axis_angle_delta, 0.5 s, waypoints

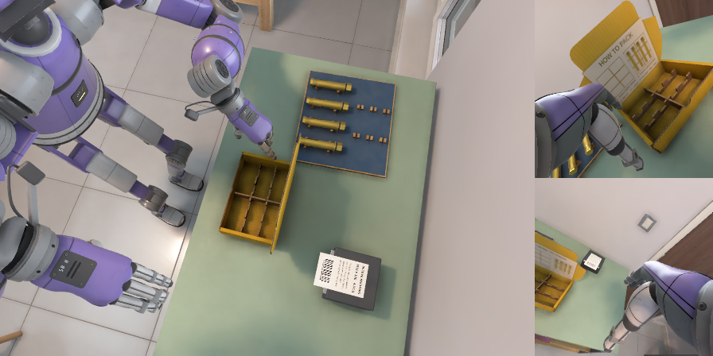R 436 -284 376, 0 0 -100, 100 0 0, 96, tips 15 -12 123, 21 106 124, 4 106 125, -13 107 122. L 460 80 102, 5 0 -100, -98 18 -5, 66, tips 15 9 124, 15 -100 125, 6 -44 74, -10 -40 66. Base. Camera 652 -227 912, -15 28 -95, 91 40 -3

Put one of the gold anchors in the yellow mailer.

right position: 0.0 0.1 0.0
left position: 2.2 9.0 -0.5; rotation: 0.03 0.06 -1.00 18.9; gripper: 2.9; thumb: 0.0 -2.7 0.0; index: 0.0 2.4 0.0; middle: 0.0 0.0 0.0; ring: 0.0 0.0 0.0
base: 0.0 0.0 0.0
